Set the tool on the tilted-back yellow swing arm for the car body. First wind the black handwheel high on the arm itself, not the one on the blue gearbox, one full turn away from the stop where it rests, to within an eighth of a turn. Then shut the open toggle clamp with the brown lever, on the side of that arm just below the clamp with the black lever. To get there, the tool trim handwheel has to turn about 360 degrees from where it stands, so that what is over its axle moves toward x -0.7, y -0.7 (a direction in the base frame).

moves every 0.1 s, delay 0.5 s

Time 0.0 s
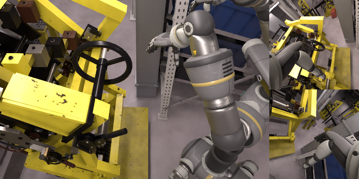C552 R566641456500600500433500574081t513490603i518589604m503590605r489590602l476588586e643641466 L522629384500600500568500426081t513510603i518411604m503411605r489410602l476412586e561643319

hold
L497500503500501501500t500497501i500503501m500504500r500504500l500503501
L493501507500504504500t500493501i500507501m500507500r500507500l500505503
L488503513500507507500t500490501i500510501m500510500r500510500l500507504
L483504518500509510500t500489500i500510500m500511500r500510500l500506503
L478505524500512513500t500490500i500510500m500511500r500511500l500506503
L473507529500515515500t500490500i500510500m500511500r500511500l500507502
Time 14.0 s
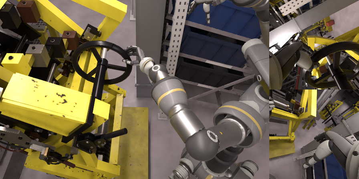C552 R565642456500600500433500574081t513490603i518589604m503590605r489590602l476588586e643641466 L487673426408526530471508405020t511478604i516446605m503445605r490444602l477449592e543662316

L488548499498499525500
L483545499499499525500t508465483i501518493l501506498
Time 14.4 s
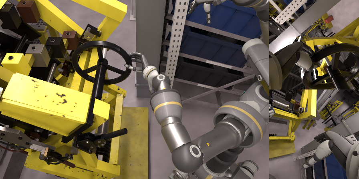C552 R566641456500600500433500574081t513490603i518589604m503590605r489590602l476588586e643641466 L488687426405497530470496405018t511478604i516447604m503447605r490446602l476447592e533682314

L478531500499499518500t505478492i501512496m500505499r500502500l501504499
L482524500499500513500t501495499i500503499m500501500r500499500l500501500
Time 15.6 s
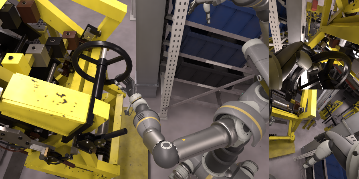C552 R566641456500600500433500574081t513490603i518589604m503590605r489590602l476588586e643641466 L473710427423443527483478404024t511480604i516443605m503445605r490445601l475443592e523695325

L508506497t499504500i500497500m500496500r500494500l500496500e501497498
L514512492r500495500l500496500e502499496
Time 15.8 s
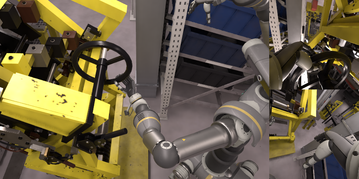C552 R566641456500600500433500574081t513490603i518589604m503590605r489590602l476588586e643641466 L473711427423443527483477404031t513483604i516439605m503440605r490440601l476438592e523695325

L516518483e505508487
L514524472498497502500
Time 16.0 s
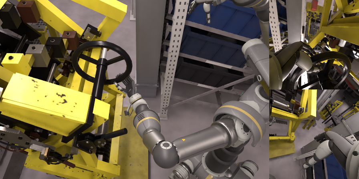C552 R566641456500600500433500574081t513490603i518589604m503590605r489590602l476588586e643641466 L474711427423443527483477404041t513487604i517433605m503434605r490436602l476433592e523695325

L505527462491489509500
L496526455484481515500
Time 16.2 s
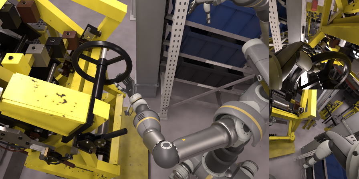C552 R565641456500600500433500574081t513490603i518589604m503590605r489590602l476588586e643641466 L475712426422443527483477404043t513489604i518433605m503433605r490433602l477431592e524694324

L489526451481477517500
L484526448480476517500
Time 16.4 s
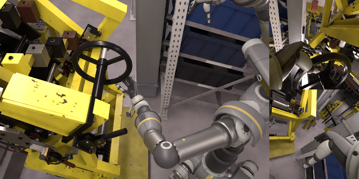C552 R566641456500600500433500574081t513490603i518589604m503590605r489590602l476588586e643641466 L478714424423443527483477404047t512491604i517431605m503431605r489430602l477429592e525696322

L480526446480476516500e527537472
L478526445481477513500e525530479
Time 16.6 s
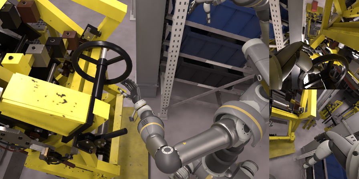C552 R566641456500600500433500574081t513490603i518589604m503590605r489590602l476588586e643641466 L480720417423442526487474404048t512491604i517431605m503430605r489430602l477428592e527701315

L477526446482478511500e524526482
L476526447484479509500
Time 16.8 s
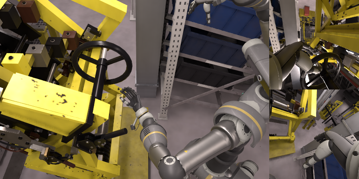C552 R566641456500600500433500574081t513490603i518589604m503590605r489590602l476588586e643641466 L479725407427436522506461408048t512491604i517431605m503430605r489430602l477428592e532708308

L475525447486481506500
L474524447487483503500e509505494
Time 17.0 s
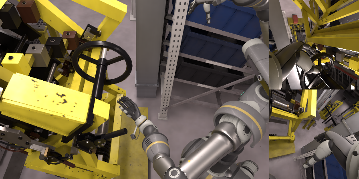C552 R566641456500600500433500574081t513490603i518589604m503590605r489590602l476588586e643641466 L475731396431430520527451417048t512491604i517431605m503430605r489430602l477428592e538717302

L473524448489484501500e504502497
L472524449491486499500e502502499
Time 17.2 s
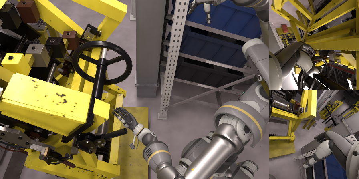C552 R566641456500600500433500574081t513490603i518589604m503590605r489590602l476588586e643641466 L469737381436426518549442435048t512491604i517431605m503430605r489430602l477428592e543723298

L471523450494487496500e499501501
L470522450496488494500e496498503
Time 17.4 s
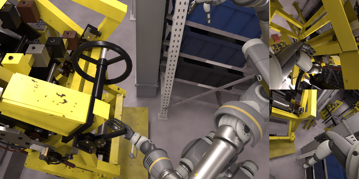C552 R566641456500600500433500574081t513490603i518589604m503590605r489590602l476588586e643641466 L464743370437424517560438449048t512491604i517431605m503430605r489430602l477428592e546726296

L467522452497489491500e492497506
L465519456499491490500e490496508
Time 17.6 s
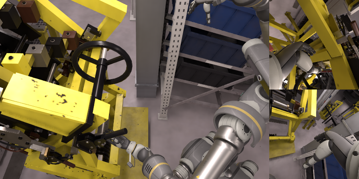C552 R566641456500600500433500574081t513490603i518589604m503590605r489590602l476588586e643641466 L459747361437425517565436459048t512491604i517431605m503430605r489430602l477428592e547726295

L462510466501493489500
L463499479501494490500
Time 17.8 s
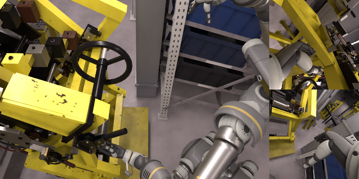C552 R566641456500600500433500574081t513490603i518589604m503590605r489590602l476588586e643641466 L451753348433427514568432472048t512491604i517431605m503430605r489430602l477428592e547726295

L470485497
L479476509
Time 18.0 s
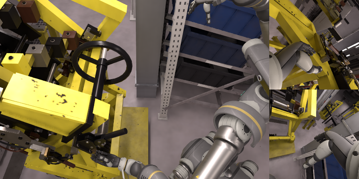C552 R566641456500600500433500574081t513490603i518589604m503590605r489590602l476588586e643641466 L444758337428432511566428479048t512491604i517431605m503430605r489430602l477428592e546726296

L485474511
L490478508
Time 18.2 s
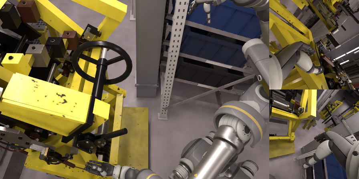C552 R566641456500600500433500574081t513490603i518589604m503590605r489590602l476588586e643641466 L438761331424436508562424482048t512491604i517431605m503430605r489430602l477428592e543725299

L493484505
L495488503
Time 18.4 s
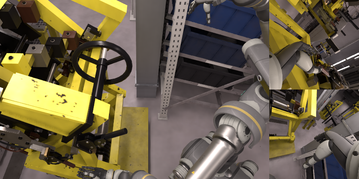C552 R565641456500600500433500574081t513490603i518589604m503590605r489590602l476588586e643641466 L429758328420441504558420484048t512491604i517431605m503430605r489430602l477428592e540724301

hold
L499498500
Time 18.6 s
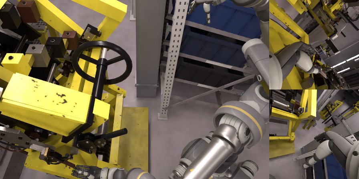C552 R566641456500600500433500574081t513490603i518589604m503590605r489590602l476588586e643641466 L427754330420441504558420484048t512491604i517431605m503430605r489430602l477428592e538721302

hold
hold
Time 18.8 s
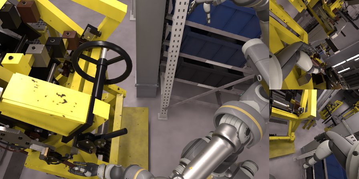C552 R566641456500600500433500574081t513490603i518589604m503590605r489590602l476588586e643641466 L424749331419441504558420484048t512491604i517431605m503430605r489430602l477428592e537718303

L506498500e507504493
L513496500501500499500e515511486
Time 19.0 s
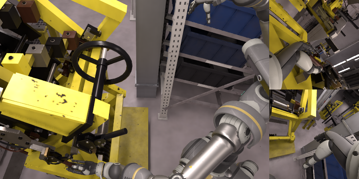C552 R566641456500600500433500574081t513490603i518589604m503590605r489590602l476588586e643641466 L424747332419441504558420484048t512491604i517431605m503430605r489430602l477428592e537717303

L520492499500500498500
L523485498500500498500t500500501
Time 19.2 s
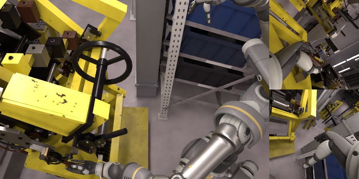C552 R566641456500600500433500574081t513490603i518589604m503590605r489590602l476588586e643641466 L424747331419441504558420484048t512491604i517431605m503430605r489430602l477428592e537717303

L524481498500500498500e529514479
L523477499500500498500m500505499e528514482
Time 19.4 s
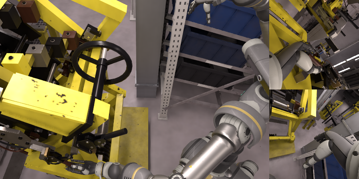C552 R565642456500600500433500574081t513490603i518589604m503590605r489590602l476588586e643641466 L425747332419441504557420484048t512491604i517431605m503430605r489430602l477428592e538718302

L521475499500500498500m500506500e522508486
L518475499499500498500m500507500e518500488
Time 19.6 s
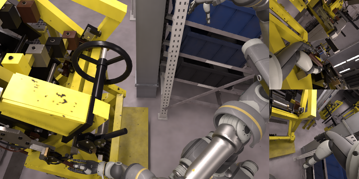C552 R565641456500600500433500574081t513490603i518589604m503590605r489590602l476588586e643640466 L428746332418442504556419483050t512491604i517431605m503427605r489430602l477428592e542721298

L514477499499500498500e514499491
L511478500500500498500m501506499e509498494
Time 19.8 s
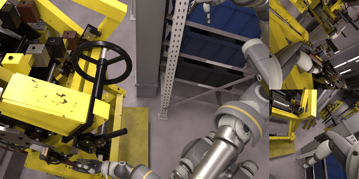C552 R565642456500600500433500574081t513490603i518589604m503590605r489590602l476588586e643641466 L433742331417444504555418483051t512491605i517431605m503426605r489430602l477428592e548724294

L507481500500500498500m501506499e507500496
L505484500e504501498
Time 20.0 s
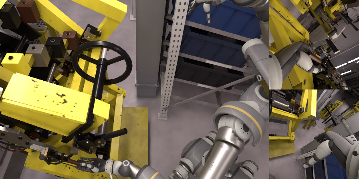C552 R565641456500600500433500574081t513490603i518589604m503590605r489590602l476588586e643641466 L438737331416446503553417483050t512491605i517431605m503427605r489430602l477428592e553726290

L503488500500500499500m500502500e503503499
L502493500m500497501
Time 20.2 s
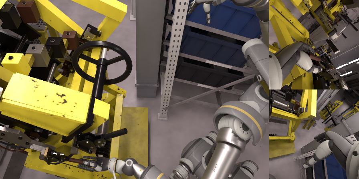C552 R566641456500600500433500574081t513490603i518589604m503590605r489590602l476588586e643641466 L441732331415447504551416484049t512491605i517431605m503429605r489430602l477428592e556725288

L501495500
Lm500499500
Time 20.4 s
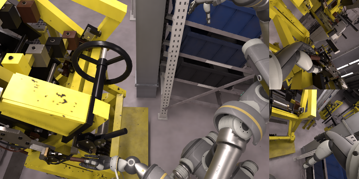C552 R566641456500600500433500574081t513490603i518589604m503590605r489590602l476588586e643641466 L443727331414449504550415484047t512491605i517431605m504433605r489430602l477428592e558725287

Lm499501500
hold
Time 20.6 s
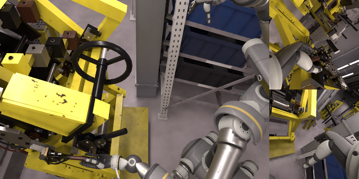C552 R566642456500600500433500574081t513490603i518589604m503590605r489590602l476588586e643641466 L443726330414450504549414484047t512491605i517431605m504433605r489430602l477428592e559725287

L500501501
L503508500m500503500e504511501
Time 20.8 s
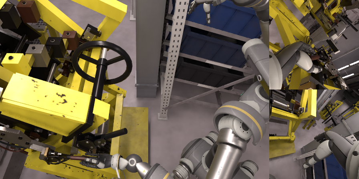C552 R565642456500600500433500574081t513490603i518589604m503590605r489590602l476588586e643641466 L444725330413450504549414484049t512491605i517431605m504429605r489430602l477428592e559725287

L508516499500500501500m500503500e509523502
L519523498500500502500e520536502
L528526499500500503500m501500500e530541502
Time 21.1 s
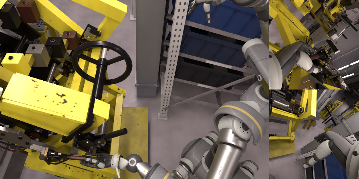C552 R566641456500600500433500574081t513490603i518589604m503590605r489590602l476588586e643641466 L444725330414450504549414484050t512491605i517431605m503428605r489430602l477428592e559725287

L534526499501500503500m500499500
L536524499500500503500
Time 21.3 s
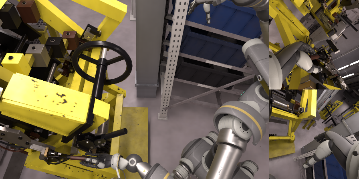C552 R565641456500600500433500574081t513490603i518589604m503590605r489590602l476588586e643641466 L444725331414450504549414484049t512491605i517431605m503429605r489430602l477428592e560727287

L532521499500500502500
L526516499500500502500
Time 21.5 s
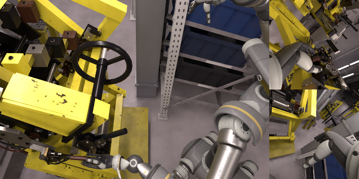C552 R566642456500600500433500574081t513490603i518589604m503590605r489590602l476588586e643641466 L446729330414449504550415484048t512491605i517431605m503431605r489430602l477428592e563734287

L519512499
L514508500500500501500
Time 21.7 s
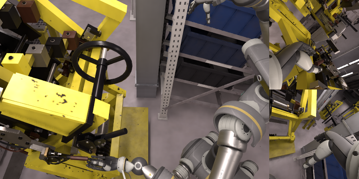C552 R565641456500600500433500574081t513490603i518589604m503590605r489590602l476588586e643640466 L455736330415447504552416484048t512491605i517431605m504431605r489430602l477428592e571742288

L508504500
hold
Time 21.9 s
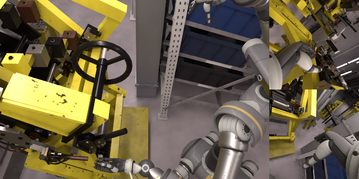C552 R566641456500600500433500574081t513490603i518589604m503590605r489590602l476588586e643641466 L461740330416446504553417484048t512491605i517431605m503430605r489430602l477428592e578748288

hold
hold
